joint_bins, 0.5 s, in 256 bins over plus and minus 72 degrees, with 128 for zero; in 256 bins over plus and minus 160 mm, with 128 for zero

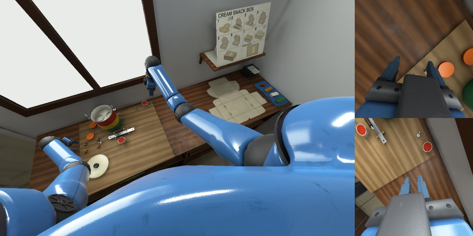R joints -18 48 61 11 -102 -58, 670 14 280, 5 21 -98, 98 -20 1, 20. L joints 45 32 50 0 -62 1, 510 646 68, 24 24 -94, 72 -70 0, 72. Torso joints 784. Base. Camera 95 -18 893, 48 -13 -87, -25 -97 0

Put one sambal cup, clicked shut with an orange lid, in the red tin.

128 128 127 128 128 128 54 128 129 126 128 129 128 195 128 126 110 114
